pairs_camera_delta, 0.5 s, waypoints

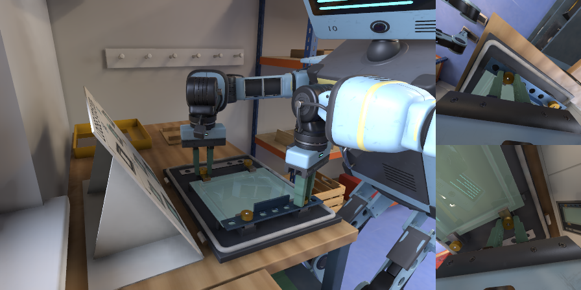R -40 65 736, -1 94 35, -98 6 -19, 22. L 184 114 597, -2 94 35, -67 25 -70, 22. Base. Camera 372, 1 -94 -35

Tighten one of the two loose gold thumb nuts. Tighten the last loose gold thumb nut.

R: position x=+0 y=-2 z=-2 grip=+15 | L: position x=+0 y=+1 z=+0 rotation rx=-0.5 ry=-0.2 rz=-0.2 grip=+15 | base forward=+0 left=+0 turn_left=+0.0
